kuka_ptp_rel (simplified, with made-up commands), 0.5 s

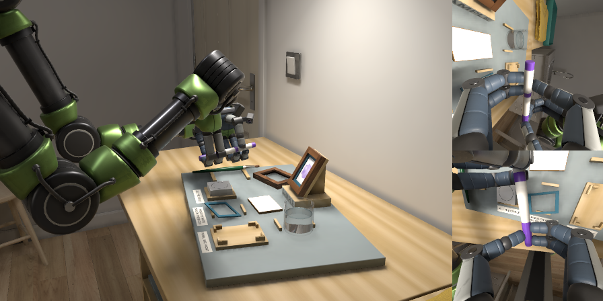R joints -24 21 103 51 -99 119, 505 95 998, 3 23 -97, 24 -95 -22, 5, tips 0 -11 128, 12 11 130, -12 11 130. L joints 13 14 85 105 -91 93, 590 103 1008, 23 -88 -42, -1 -43 90, 6, tips 0 12 129, 12 -11 130, -12 -10 130. Torso joints 639. Base. Camera 384 -812 1310, 17 94 -30, 98 -18 -2

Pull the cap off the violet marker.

R: PTP_REL {A1 -0.03, A2 -0.39, A3 0.61, A4 0.01, A5 -0.12, A6 0.19}
R: GRIP(0.0)
L: PTP_REL {A1 -0.03, A2 0.56, A3 -0.78, A4 -0.01, A5 -0.03, A6 -0.22}
L: GRIP(0.0)
